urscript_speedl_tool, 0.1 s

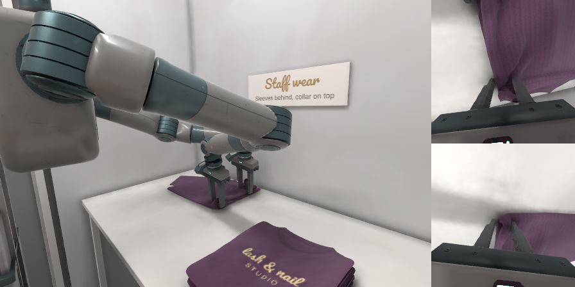R -6 420 901, 6 98 20, -66 -12 75, 44. L 127 418 1033, 4 98 22, -65 -14 74, 50. Base. Camera 454, -1 18 98, 100 4 0

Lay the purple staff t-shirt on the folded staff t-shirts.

speedl(in_tool([0.000, 0.000, 0.000, 0.00, 0.00, 0.00]), a=5) # right
rq_move(167) # right
speedl(in_tool([0.000, 0.000, 0.000, 0.00, 0.00, 0.00]), a=5) # left
rq_move(156) # left
set_base([0.000, 0.000, 0.00])
